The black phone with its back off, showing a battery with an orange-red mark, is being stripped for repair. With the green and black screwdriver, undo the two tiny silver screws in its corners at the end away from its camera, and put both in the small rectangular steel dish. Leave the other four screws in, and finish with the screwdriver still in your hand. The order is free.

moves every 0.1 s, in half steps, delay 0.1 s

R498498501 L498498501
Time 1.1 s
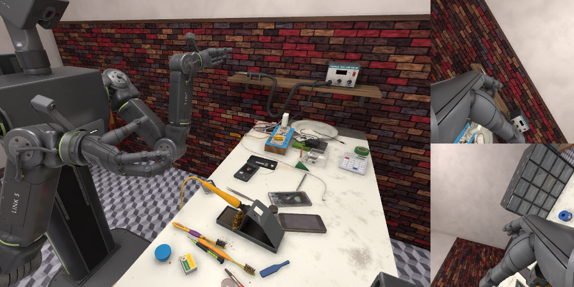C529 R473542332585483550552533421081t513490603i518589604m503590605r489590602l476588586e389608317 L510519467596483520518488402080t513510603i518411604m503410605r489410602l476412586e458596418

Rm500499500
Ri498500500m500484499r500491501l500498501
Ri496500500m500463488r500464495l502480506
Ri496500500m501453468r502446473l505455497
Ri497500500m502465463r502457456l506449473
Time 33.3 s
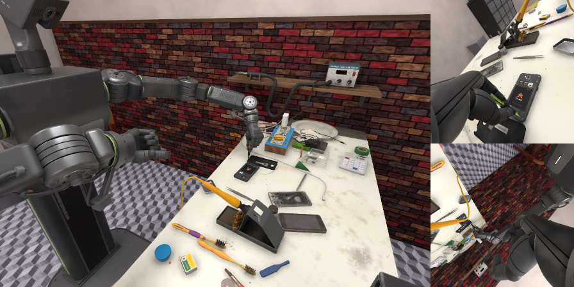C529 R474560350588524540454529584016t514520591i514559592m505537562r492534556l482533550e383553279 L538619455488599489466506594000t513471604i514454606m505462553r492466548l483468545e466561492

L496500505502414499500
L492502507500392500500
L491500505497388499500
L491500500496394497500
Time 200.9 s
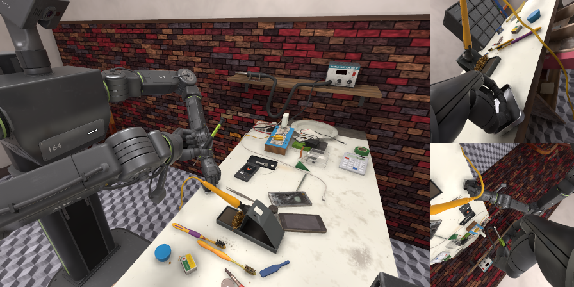C529 R495564359589523538456525586000t515532589i515552591m506538553r492535548l483533545e402555289 L494638412506599485463516591000t515466590i517456592m506463557r492465551l482467546e463555497

Lt500508501i499492501m500500504r500501504
Li499494500l500500503
Lt500502501i499497500
hold
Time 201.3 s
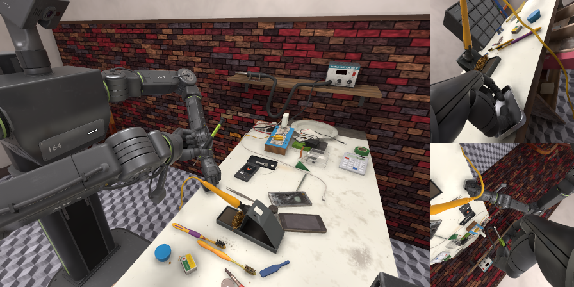C529 R495564359589523538456525586000t515532589i515552591m506538553r492535548l483533545e402555289 L493638412506599485463516591003t514472590i516449592m506463562r492466555l482467549e463555497

Li499500500
L498494501
L497486499i500501500
L497472499
L497458499
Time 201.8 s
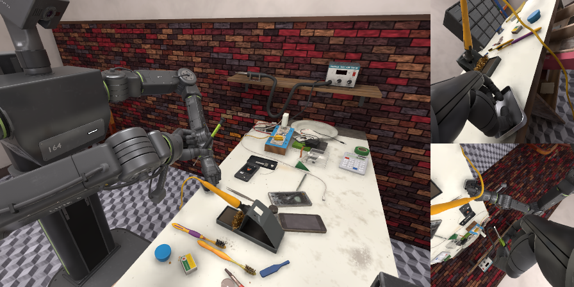C529 R495564359589523538456525586000t515532589i515552591m506538553r492535548l483533545e402555289 L493637412506599485463516591004t514473591i515448592m506463562r492466555l482467550e463554497

L497458499
hold
hold
hold
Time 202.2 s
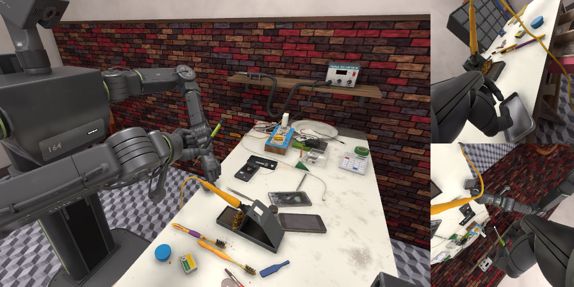C529 R495563359589523538456525586000t515532589i515552591m506538553r492535548l483533545e402555289 L493632412506599485463516591004t514473591i515449592m506463562r492466555l482467550e462551499

hold
L507496505501490502500
L519494510502478504500t500497499i500503499
L534490520503460505500t500498500i500501500
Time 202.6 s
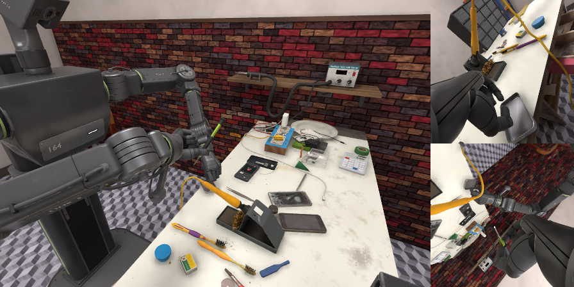C529 R495564359589523538456525586000t515532589i515552591m506538553r492535548l483533545e402555289 L494631413506599485460516590004t514473591i515449592m506463562r492466555l482467550e462551499

L546488525505448504500t500497499i500503499
L553486531504438503500t500501500i500500501
L554486532504436503500t500501500
L556486531504434503500
